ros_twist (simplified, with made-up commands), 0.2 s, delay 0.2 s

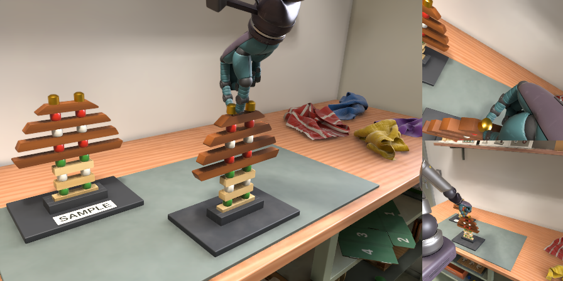R 467 107 246, -1 1 -100, 96 -26 -1, 2, tips 12 35 124, 18 60 124, 7 45 71, -10 41 63, -22 41 57. Base. Camera 29 537 394, 71 -62 -33, -64 -77 4

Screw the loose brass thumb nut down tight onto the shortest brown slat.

twist: {linear: {x: 0.000, y: 0.000, z: 0.000}, angular: {x: 0.00, y: 0.00, z: 0.00}}
gripper: {position: 0.010}
thumb: {thumb_x: -0.003, thumb_y: -0.041, thumb_z: 0.006}
index: {index_x: -0.005, index_y: 0.039, index_z: 0.005}
middle: {middle_x: 0.000, middle_y: 0.000, middle_z: 0.000}
ring: {ring_x: 0.000, ring_y: 0.000, ring_z: 0.000}
little: {little_x: 0.000, little_y: 0.000, little_z: 0.000}
cmd_vel: {linear: {x: 0.000, y: 0.000}, angular: {z: 0.00}}
